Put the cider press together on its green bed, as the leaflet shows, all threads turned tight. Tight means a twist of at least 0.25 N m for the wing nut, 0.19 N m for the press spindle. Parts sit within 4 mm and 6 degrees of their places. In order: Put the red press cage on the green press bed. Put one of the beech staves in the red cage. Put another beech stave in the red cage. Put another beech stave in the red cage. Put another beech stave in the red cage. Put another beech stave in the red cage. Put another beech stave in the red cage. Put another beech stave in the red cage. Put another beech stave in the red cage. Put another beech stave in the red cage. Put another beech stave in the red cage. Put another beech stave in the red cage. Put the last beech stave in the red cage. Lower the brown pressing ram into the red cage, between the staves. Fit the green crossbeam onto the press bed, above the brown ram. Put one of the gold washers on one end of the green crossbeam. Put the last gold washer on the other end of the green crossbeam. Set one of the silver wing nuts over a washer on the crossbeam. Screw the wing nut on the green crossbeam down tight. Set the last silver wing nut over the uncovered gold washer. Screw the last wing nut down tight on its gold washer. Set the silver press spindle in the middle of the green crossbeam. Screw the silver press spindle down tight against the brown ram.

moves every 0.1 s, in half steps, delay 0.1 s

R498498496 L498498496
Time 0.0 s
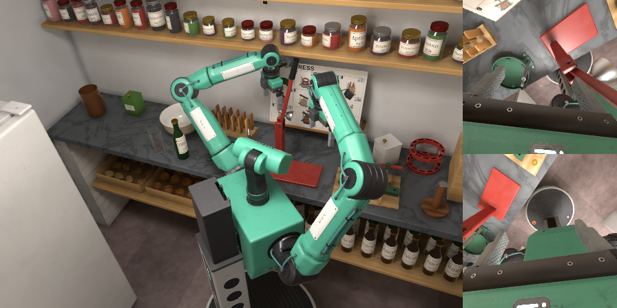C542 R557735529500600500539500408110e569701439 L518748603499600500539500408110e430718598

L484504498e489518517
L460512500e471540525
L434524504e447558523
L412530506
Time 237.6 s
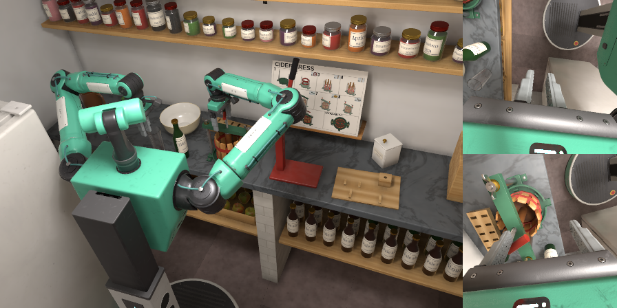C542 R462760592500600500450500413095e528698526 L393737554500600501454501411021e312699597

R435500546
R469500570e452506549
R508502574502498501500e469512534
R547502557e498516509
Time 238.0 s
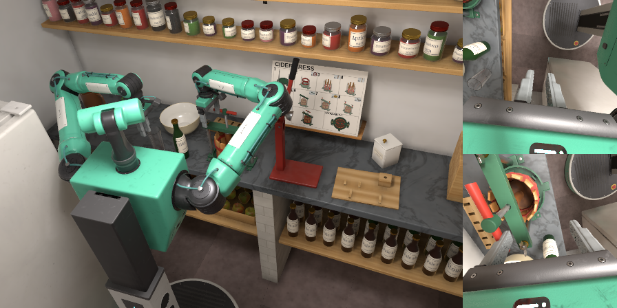C542 R452760602501600499450500413094e518697536 L392737554501600501454501411021e312699597

R572500528
R580498488
R567500453
R533500427
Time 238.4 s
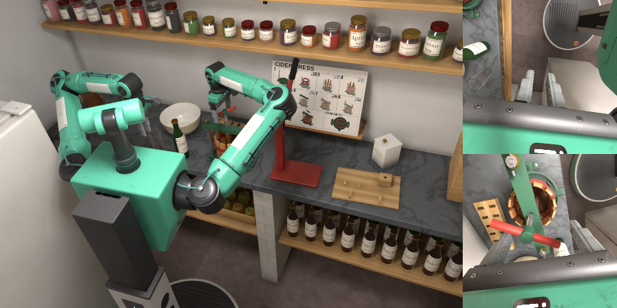C542 R466761606500600500451500413095e521700534 L392737555501600501454501411021e312699597

R495498421
R456498436e503486490
R429498461e477482517
R420500502e454488543
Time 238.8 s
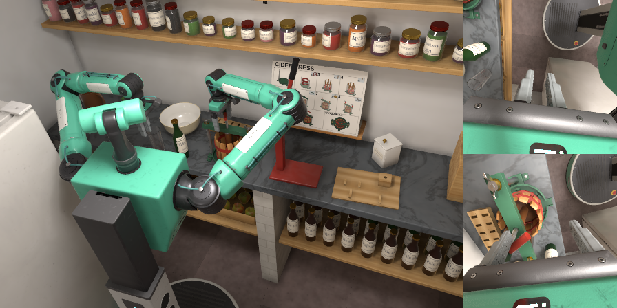C542 R463761592500600501451501413095e528699526 L393736554500600501454501411021e312699597

R429500536e443500557
R460500565e450510555
R497500576e464516543
R538502562e491518518
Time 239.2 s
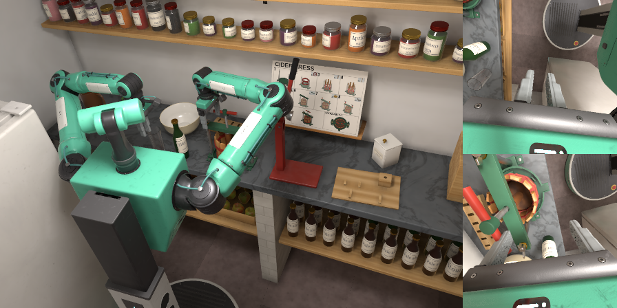C542 R452761601501600500451500413094e519697535 L392737554501600501454501411021e312699597

R568502537e516518495
R580500498e538512471
R572500462
R541498433
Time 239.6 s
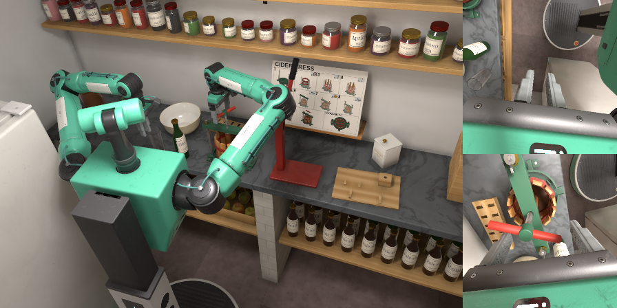C542 R465762606500600500451500413095e521700535 L392737555501600501454501411021e312699597

R506498419
R465498430
R437500451
R422498493e460488540
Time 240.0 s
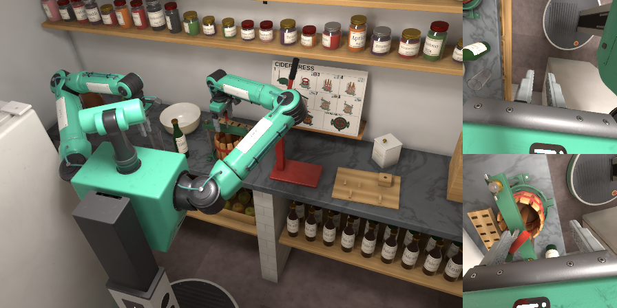C542 R464762592500600501451501413095e529700526 L393737554500600501454501411021e312700597

R425500528e446492554
R449500559e445502556
R484502573e458512546
R529500568
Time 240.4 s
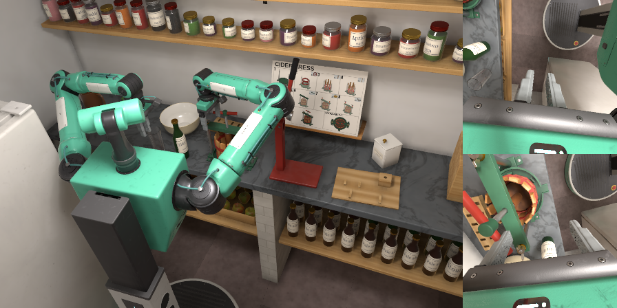C542 R452762600500600500451500413095e519698535 L392737554501600501454501411021e312700597

R562500547
R577500508
R574500476
R546500472
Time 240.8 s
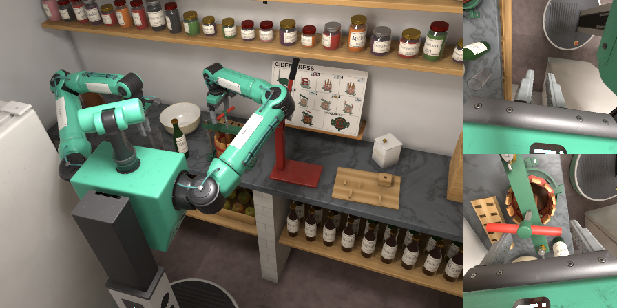C542 R464763607500600500451500413095e520701535 L392737555501600501454501411021e312699597

R518498486
hold
hold
hold
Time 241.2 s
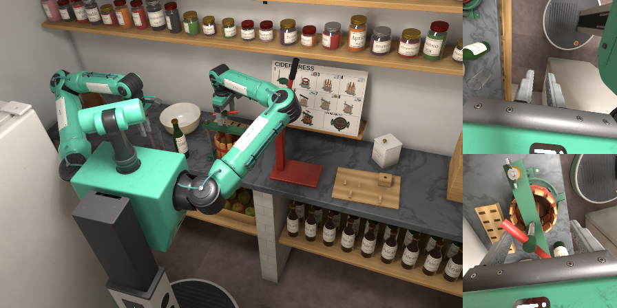C542 R468763605500600500451500413095e525702531 L392737554501600501454501411021e312699597

hold
R500498493
R503498490
R504500488
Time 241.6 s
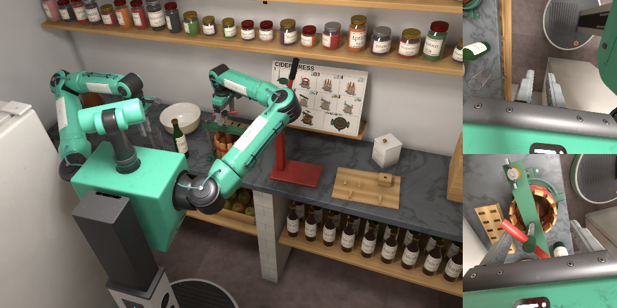C542 R468763604500600500451500413095e525701531 L392737554501600501454501411021e312699597

R505500486
R504498485
R503498482
R503498482
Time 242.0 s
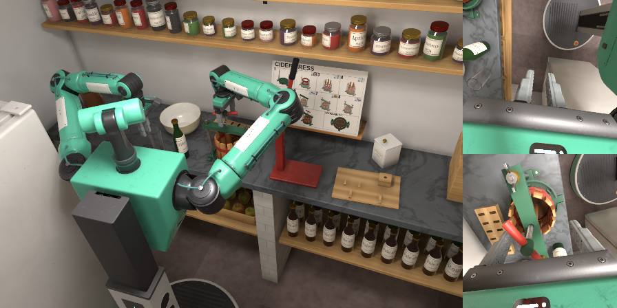C542 R469763602500600500451500413095e526701529 L392737554501600501454501411021e312699597

R503498482
R502498481
R499498482
R497498480
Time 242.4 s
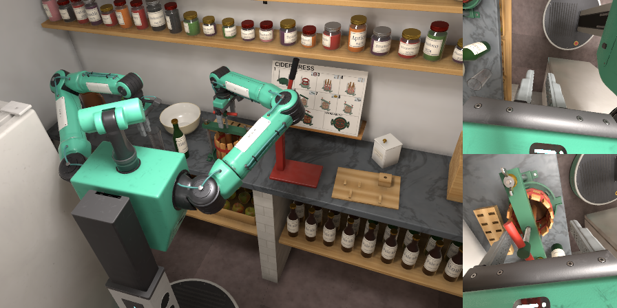C542 R469763600500600501452501412096e528701528 L392737555501600501454501411021e312699597

R496496479
R496496479
R499498494500500500500
hold
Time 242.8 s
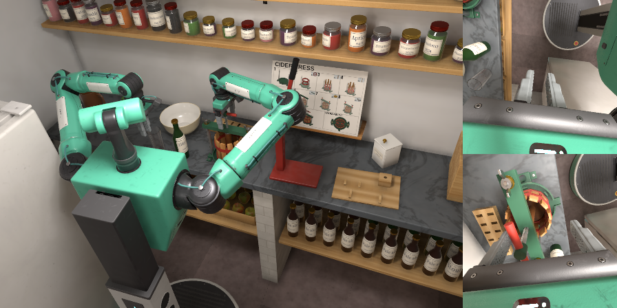C542 R468763599500600501452501412096e528701527 L392737555501600501454501411021e312699597

R499496494497502500500
hold
hold
R499498494500502500500
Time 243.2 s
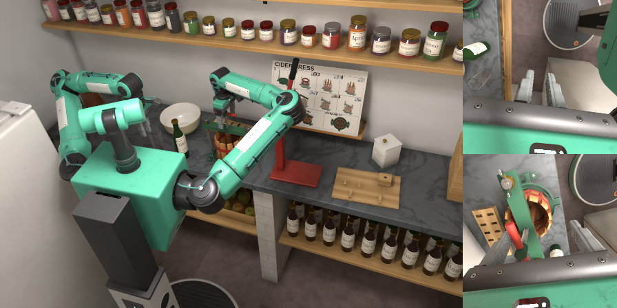C542 R469763599500600501452500412095e528702527 L392737554501600501454501411021e312699597

hold
R501488498498502499500
R504474508
R500456500
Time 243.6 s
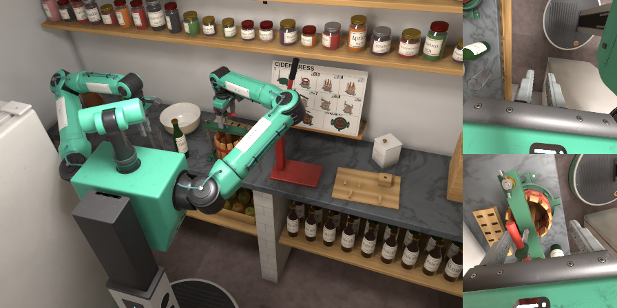C542 R469762599500600500452500413095e528701527 L393737554501600501454501411021e312699597

R490446477500502500500
R475446443
R463456414e511470466
R458468394e514472463
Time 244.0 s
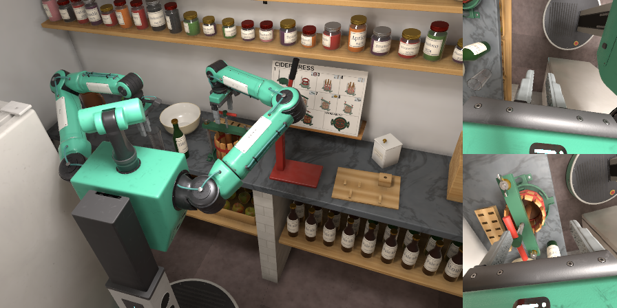C542 R466752593500600500451500413095e528697525 L392737554501600501454501411021e312699597

R454474389e514476463
R459480406e508480470
R470482431
R480486460
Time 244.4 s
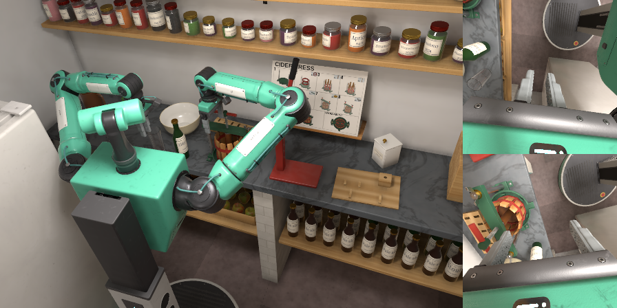C542 R457747572500600501451501413095e530691517 L392737554501600501454501411021e312700597

R491494483
hold
hold
hold
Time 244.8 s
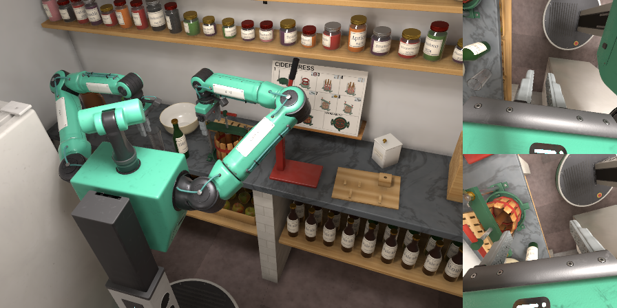C542 R455746569500600500451500413095e531690515 L393737554501600501454501411021e312700597

hold
hold
hold
hold
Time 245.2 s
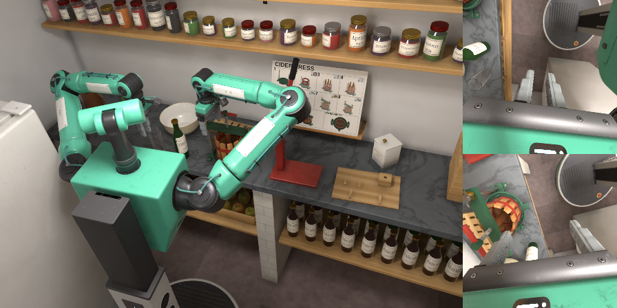C542 R455746569500600500451500413095e531690515 L392737554501600501454501411021e312700597

hold
hold
hold
hold
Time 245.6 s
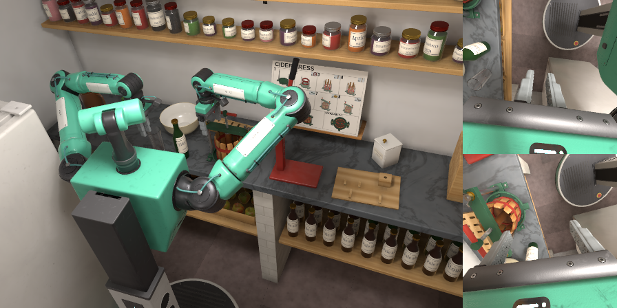C542 R455746569500600500451500413095e531690515 L393737554501600501454501411021e312700597

done
